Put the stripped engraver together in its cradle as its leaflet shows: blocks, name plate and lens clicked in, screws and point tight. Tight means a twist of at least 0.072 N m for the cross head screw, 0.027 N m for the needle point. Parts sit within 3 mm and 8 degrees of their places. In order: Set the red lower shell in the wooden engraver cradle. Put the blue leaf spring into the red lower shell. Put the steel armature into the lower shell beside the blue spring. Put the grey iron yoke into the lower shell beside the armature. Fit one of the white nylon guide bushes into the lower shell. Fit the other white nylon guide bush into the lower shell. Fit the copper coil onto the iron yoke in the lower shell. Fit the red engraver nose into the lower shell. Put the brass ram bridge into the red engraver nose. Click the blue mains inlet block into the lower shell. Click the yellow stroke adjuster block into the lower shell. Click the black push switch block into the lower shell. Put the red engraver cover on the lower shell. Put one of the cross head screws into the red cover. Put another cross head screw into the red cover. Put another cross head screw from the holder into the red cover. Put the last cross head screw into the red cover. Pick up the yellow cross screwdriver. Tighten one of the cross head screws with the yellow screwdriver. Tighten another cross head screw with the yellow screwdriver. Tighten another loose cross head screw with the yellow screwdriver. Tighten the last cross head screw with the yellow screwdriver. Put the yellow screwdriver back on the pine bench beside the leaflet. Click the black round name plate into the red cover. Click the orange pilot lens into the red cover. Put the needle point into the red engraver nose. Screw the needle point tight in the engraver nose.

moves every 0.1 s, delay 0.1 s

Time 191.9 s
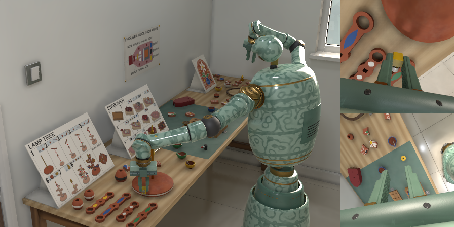C522 R627685903497596526571521433029e693662897 L481758656499600501600501506017e552693671

L536464491500512499500
L547479488500515499500
L553492494500516499500
L554498506501517498500
L549500521501519498500e548505489
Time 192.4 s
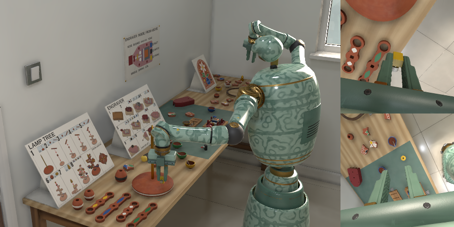C522 R627685903497596526572521433029e693662897 L503747653499600499598501482017e572696661

L541501535501521498500e538505494
L534501545501522498500e528504497
L530501550501522498500e520504499
L526500552502523498500e513501499
L524501553502525498500e506498499
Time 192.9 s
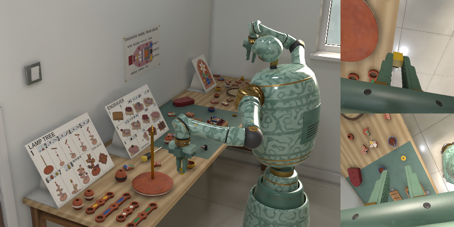C522 R627685903497596526572521433029e693662897 L522747674499600499584500446017e591699658

L520501554502526499500e498499500
L515501556501526499500e487501501
L508501557501526498500e473499502
L503501557501527498500e461497505
L498501558502528499500e453497509
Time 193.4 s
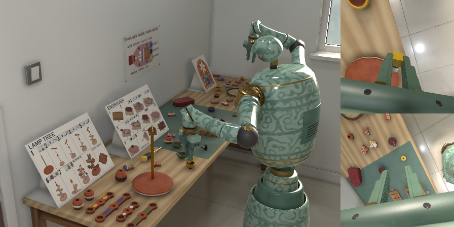C522 R627685903497596526571521433029e693662897 L529747703500600499550499413017e587698658

L495500558502528499500e448495514
L494500558501529499500e444492519
L494500557501529499500e443490526
L495500544501523500500
L498500522
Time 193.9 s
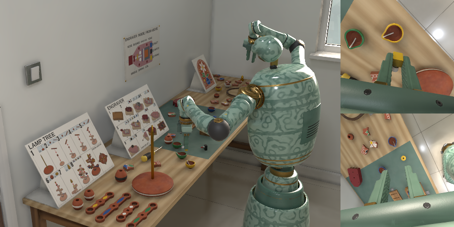C522 R627685903497596526571521433029e693662897 L526747733501600499501499400017e558694667

L501500506501503500500
hold
L501500500
hold
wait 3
L500500524500512499500
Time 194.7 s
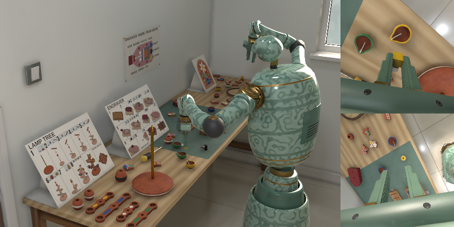C522 R627685903497596526571521433029e693662897 L526747736500600500495500400017e553693670

L500501547500524499500
L504501556500528500500
L511500556502529500500
L518499553502529500500
L523499552501528500500e468482552
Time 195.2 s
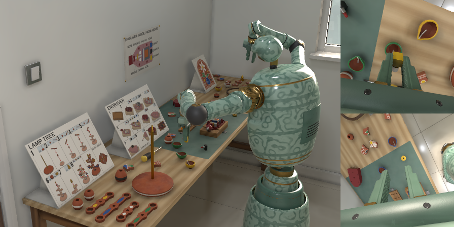C522 R627685903497596526572521433029e693662897 L527747758501600499457500410017e534684687

L526499551501528499500e473483557
L528500550501528499500e478486559
L528500549501527499500
L528499550501527499500
L529499550502526499500
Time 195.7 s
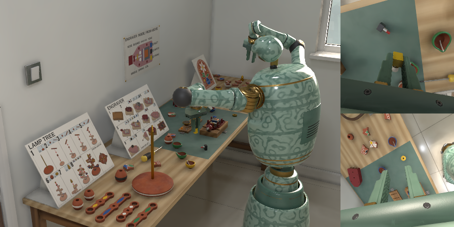C522 R627685903497596526572521433029e693662897 L541747786501600499418500443017e520676719

L529500550502525499500
L528500549501525500500
L528500549501524500500
L528499550502523500500
L528499550502522500500
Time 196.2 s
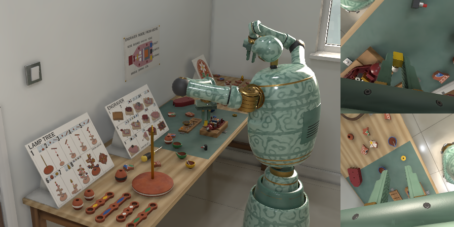C522 R627685903497596526572521433029e693662897 L557747815501600499400501490017e522677758

L528499550501521500500
L528500549501519499500
L528500549501518500500
L528501549501517500500
L526504547502515500500
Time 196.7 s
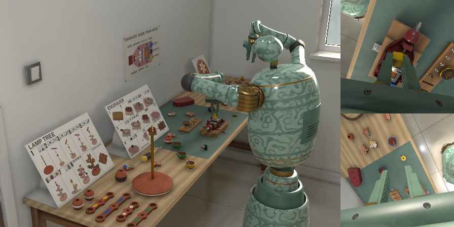C522 R627685903497596526571521433029e693662897 L570748839501600499403501524017e532680780

L524508542502513500500
L519512534502509500500
L514513525501505500500
L508509513501502500500
L502503504
